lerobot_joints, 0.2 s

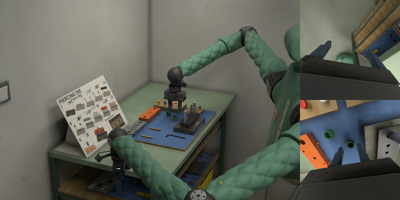R joints -11 103 -2 123 94 -72 -32, 556 -542 63, 0 0 -100, -91 42 0, 42. L joints 71 33 -75 95 74 -96 59, 814 91 -3, 0 0 -100, 0 -100 0, 110. Torso joints 585. Base. Camera 681 1643 960, 0 -94 -35, -100 0 0
{"right_j1.pos": -10.5, "right_j2.pos": 103.4, "right_j3.pos": -2.4, "right_j4.pos": 123.0, "right_j5.pos": 93.8, "right_j6.pos": -71.6, "right_j7.pos": -32.0, "right_grip.pos": 38, "left_j1.pos": 71.0, "left_j2.pos": 32.6, "left_j3.pos": -74.6, "left_j4.pos": 95.0, "left_j5.pos": 74.1, "left_j6.pos": -95.8, "left_j7.pos": 59.4, "left_grip.pos": 100, "t1.pos": 585.4, "forward.pos": 0.0, "left.pos": 0.0, "turn_left.pos": 0.0}

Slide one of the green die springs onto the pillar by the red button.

{"right_j1.pos": -10.7, "right_j2.pos": 103.4, "right_j3.pos": -2.4, "right_j4.pos": 123.0, "right_j5.pos": 93.6, "right_j6.pos": -71.5, "right_j7.pos": -31.8, "right_grip.pos": 38, "left_j1.pos": 71.0, "left_j2.pos": 32.6, "left_j3.pos": -74.6, "left_j4.pos": 95.0, "left_j5.pos": 74.1, "left_j6.pos": -95.8, "left_j7.pos": 59.4, "left_grip.pos": 100, "t1.pos": 585.3, "forward.pos": 0.1, "left.pos": 0.0, "turn_left.pos": 0.0}
